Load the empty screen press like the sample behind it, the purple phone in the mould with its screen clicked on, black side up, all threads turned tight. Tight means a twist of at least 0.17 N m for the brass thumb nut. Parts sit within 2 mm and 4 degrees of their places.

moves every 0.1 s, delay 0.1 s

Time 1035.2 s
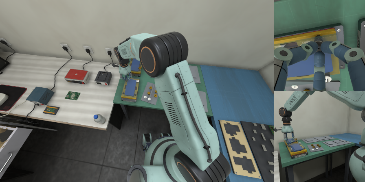C561 R477654366500600499576501564006t500489647i510505647m491506647e516544303

R500503500
R500503500
R500503500
R500502500
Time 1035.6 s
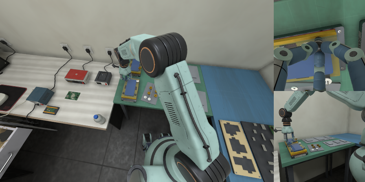C561 R477656365500600499576501564006t500489647i510505647m491506647e516545303

R500502500
hold
hold
hold
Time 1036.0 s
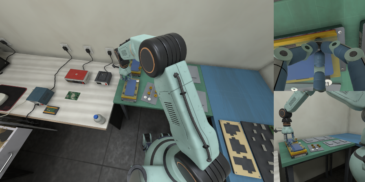C561 R477656366500600499576501564006t500489647i510505647m491506647e516545303

Rt500503498i496498497m504498497
Rt500499499i500500498m500500498
Rt500495499i504503499m495503499
Rt500493500i506504500m493504500
hold
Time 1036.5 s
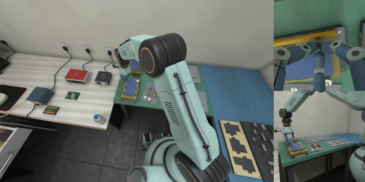C561 R477656365500600499576501564010t500486646i511506646m489507646e516545303

hold
hold
hold
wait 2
R500492500
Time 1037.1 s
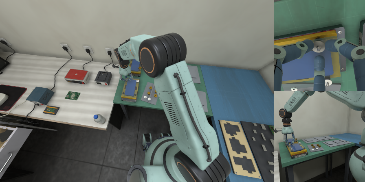C561 R477656365500600499576501564021t500481647i516509647m484510647e516546303

R502485498500499500500
R511484490500495500500
R520488481500490500500
R530491472500485500500
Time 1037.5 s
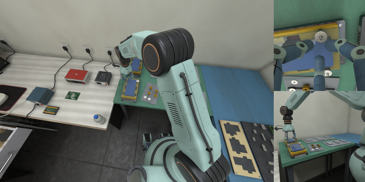C561 R480651363500600500573501568021t500481647i516509647m484510647e518541301

R537496466500482499500
R540500463499481499500
R541504463499482500500
R541508463499483500500
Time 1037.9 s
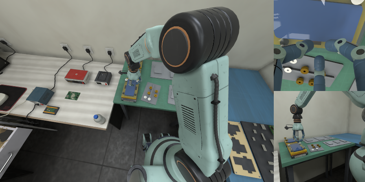C561 R496650348500600500552500585021t500481647i516509647m484510647e526529293

R539511464500484499500
R535516467500487499500
R529519473499491500500
R520518483
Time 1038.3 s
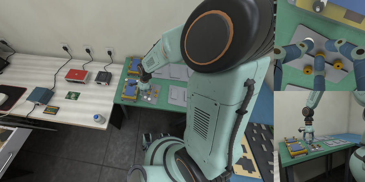C561 R512655333500600500533500594021t500481647i516509647m484510647e534522286

R510515491
R503509496
R500503499500500499500
hold
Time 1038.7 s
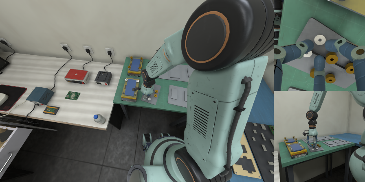C561 R516660329500600500531500595021t500481647i516509647m484510647e535522288

hold
R500506501
R500512501
R500513501
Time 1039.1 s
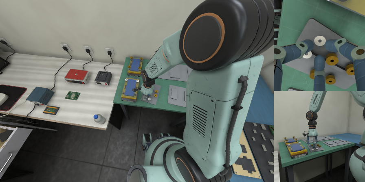C561 R516662329500600499531500595021t500481647i516509647m484510647e535523289

R499511500
R500509499
R500506500
hold
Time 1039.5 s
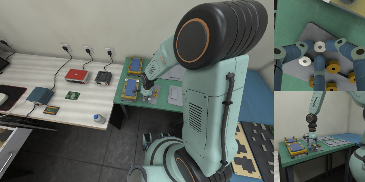C561 R516667329500600499531500595021t500481647i516509647m484510647e533526292

hold
Rt500506500i495497500m504497500
hold
Rm505497500
Rt500506500i495497500m505497500
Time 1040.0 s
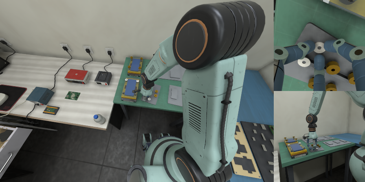C561 R516667329500600500531500595015t500485647i513508647m486508647e533527293

Rt500505500i495497500m505497500
Rt500506500i495497500m505497500
Ri499499499m501500499
Rt500504498i495497497m506497497
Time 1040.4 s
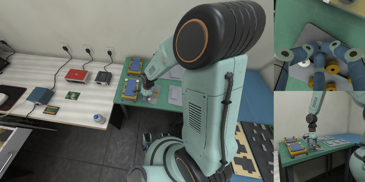C561 R516667329500600500531500595006t500490648i510506648m489506648e533526292

Rt500504497i494497496m506497496
hold
hold
hold
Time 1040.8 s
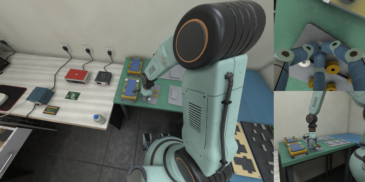C561 R516667329500600500531500595006t500490647i510506647m489506647e533526292

R500495500
R500488500
R499479500
R495473500
